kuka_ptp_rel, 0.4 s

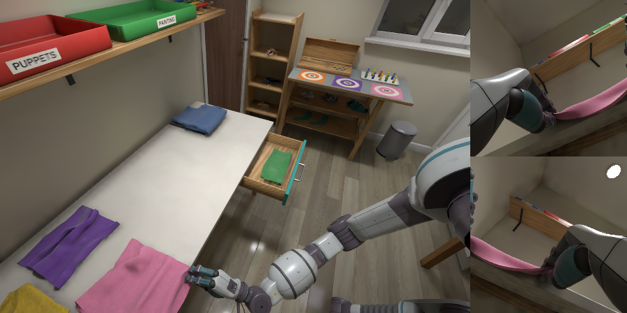R joints 37 12 -59 85 -109 -60 120, 681 116 810, 98 10 -18, 18 -1 98, 0, tips 22 45 154, 31 63 155, 7 65 155. L joints 15 3 17 92 -28 38 40, 683 330 812, 98 -12 -18, -18 -1 -98, 5, tips 22 -47 153, 31 -65 156, 6 -80 151. Torso joints 480. Base. Camera 462 324 1649, 26 -68 -68, -92 -39 4

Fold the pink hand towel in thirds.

R: PTP_REL {A1 -0.79, A2 0.57, A3 2.27, A4 6.02, A5 4.27, A6 3.96, A7 -5.88}
R: GRIP(0.1)
L: PTP_REL {A1 -1.12, A2 2.30, A3 -1.74, A4 5.62, A5 -0.49, A6 -6.92, A7 3.04}
L: GRIP(0.0)
